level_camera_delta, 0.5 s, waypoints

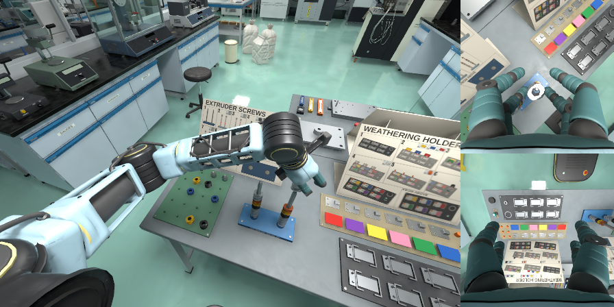R 501 255 72, 0 100 0, -95 0 32, 112, tips 19 -66 131, 19 66 131, -19 66 131, -19 -66 131. L 194 404 298, 47 85 23, 44 0 -90, 37, tips 19 26 131, 19 -27 131, -19 -22 134, -19 18 133. Base. Head 19 46. Camera 687, 0 72 70, 100 0 0

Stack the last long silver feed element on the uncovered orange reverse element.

R500500500 L502552500500489500501t500500500i500500500m500511497r500488496 B500500500
